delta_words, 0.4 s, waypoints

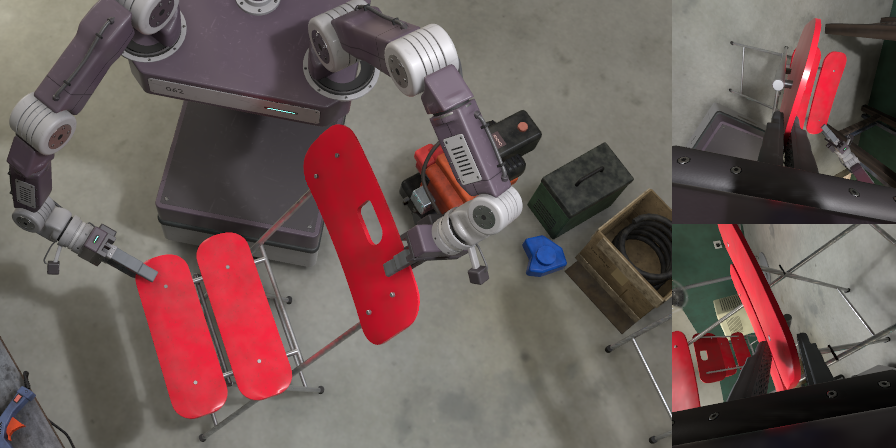R -271 1860 631, 86 34 -39, -31 94 15, 33. L 198 1543 548, -49 87 -7, -84 -50 -24, 5. Camera 2289, 6 92 38, 100 -6 0

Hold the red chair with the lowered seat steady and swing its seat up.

R right 2 up 18 away 1 tipnear 3 ccw 1 tipleft 2 L left 2 up 1 near 1 tipaway 0 close 4
